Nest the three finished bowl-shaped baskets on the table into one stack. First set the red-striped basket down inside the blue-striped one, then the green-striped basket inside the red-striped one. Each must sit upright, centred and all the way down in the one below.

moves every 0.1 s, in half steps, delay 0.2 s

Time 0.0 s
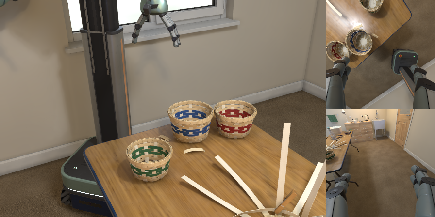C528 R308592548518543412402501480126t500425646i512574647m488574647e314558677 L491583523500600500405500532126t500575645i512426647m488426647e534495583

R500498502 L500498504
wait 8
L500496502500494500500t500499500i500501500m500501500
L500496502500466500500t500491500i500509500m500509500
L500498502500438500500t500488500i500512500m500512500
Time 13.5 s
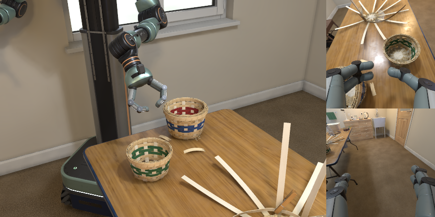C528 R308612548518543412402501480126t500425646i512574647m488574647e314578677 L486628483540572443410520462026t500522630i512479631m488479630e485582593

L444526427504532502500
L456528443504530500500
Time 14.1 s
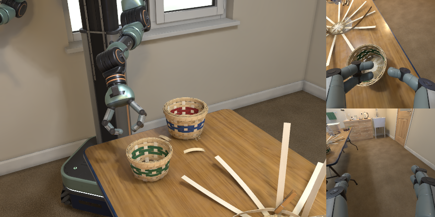C528 R308612548518543412402501480126t500425646i512574647m488574647e314578677 L469635461520575437402521493026t500522630i512479631m488479630e471579575

L500500502500502500500
hold
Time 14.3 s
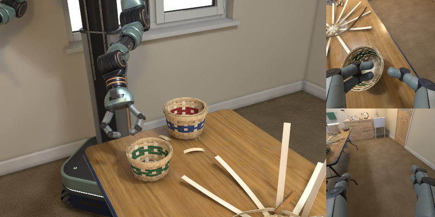C528 R308612548518543412402501480126t500425646i512574647m488574647e314578677 L468637460517575437402521497026t500522630i512479631m488479630e471578574

hold
L502504498
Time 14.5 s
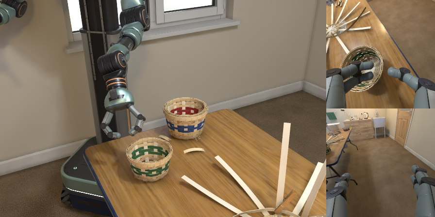C528 R308612548518543412402501480126t500425646i512574647m488574647e314578677 L467637460517575436402521498026t500522630i512479631m488479630e471578574

L505514494
L507528489
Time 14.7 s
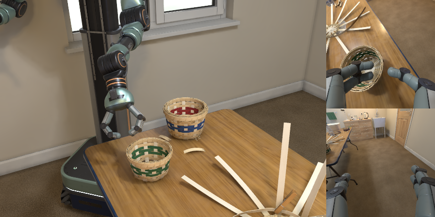C528 R308612548518543412402501480126t500425646i512574647m488574647e314578677 L467637460517575437402521498026t500522630i512479631m488479630e471578574

L508540483t500494500i500504500m500504500
L506540485i500505500m500505500
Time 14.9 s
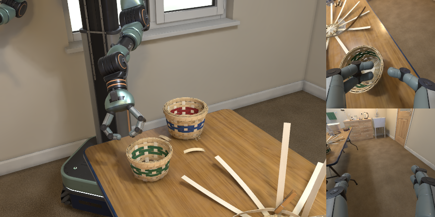C528 R308612548518543412402501480126t500425646i512574647m488574647e314578677 L468639459517575437402521498026t500522630i512479631m488479630e470577573

L505530489t500494500i500505500
L505518494i500505500m500505500
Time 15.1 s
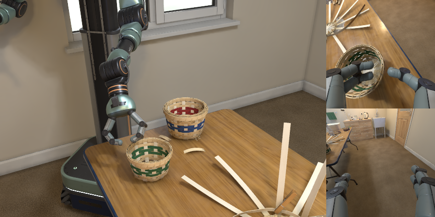C528 R308612548518543412402501480126t500425646i512574647m488574647e314578677 L469643457517575437402521498024t500521630i512480631m488480630e468576570

L504510496t500498500i500505500m500505500
Lt500498500i500505500m500505500
